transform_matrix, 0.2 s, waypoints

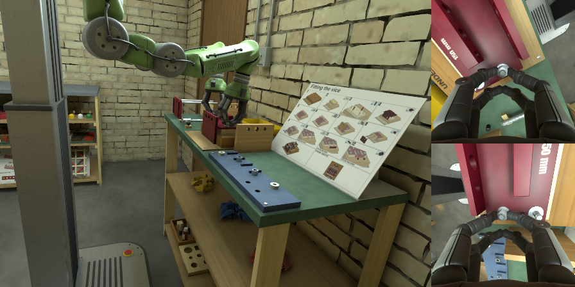R 504 -101 949, -17 4 -99, 99 -3 -17, 11, tips 18 -15 147, 18 12 145, -18 4 143, -18 -6 143. L 511 93 947, -5 -10 -99, -85 52 0, 11, tips 18 12 146, 18 -15 147, -18 -6 143, -18 4 143. Base. Camera 92 -975 1153, 37 88 -29, 93 -36 8
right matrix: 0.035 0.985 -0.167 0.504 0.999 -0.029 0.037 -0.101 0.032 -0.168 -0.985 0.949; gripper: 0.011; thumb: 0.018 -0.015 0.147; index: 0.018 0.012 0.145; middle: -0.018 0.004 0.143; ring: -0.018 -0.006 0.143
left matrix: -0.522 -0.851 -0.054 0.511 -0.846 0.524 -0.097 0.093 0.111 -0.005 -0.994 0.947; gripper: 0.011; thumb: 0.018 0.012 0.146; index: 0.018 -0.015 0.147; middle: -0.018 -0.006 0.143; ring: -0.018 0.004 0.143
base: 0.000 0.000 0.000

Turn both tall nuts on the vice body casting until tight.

right matrix: 0.479 0.855 -0.200 0.495 0.876 -0.480 0.050 -0.099 -0.053 -0.199 -0.979 0.951; gripper: 0.000; thumb: 0.019 0.006 0.137; index: 0.018 -0.010 0.135; middle: -0.018 -0.011 0.135; ring: -0.018 0.010 0.135
left matrix: -0.859 -0.510 0.035 0.516 -0.510 0.848 -0.142 0.086 0.043 -0.140 -0.989 0.949; gripper: 0.000; thumb: 0.018 -0.003 0.140; index: 0.018 0.007 0.137; middle: -0.018 0.006 0.137; ring: -0.018 -0.008 0.137
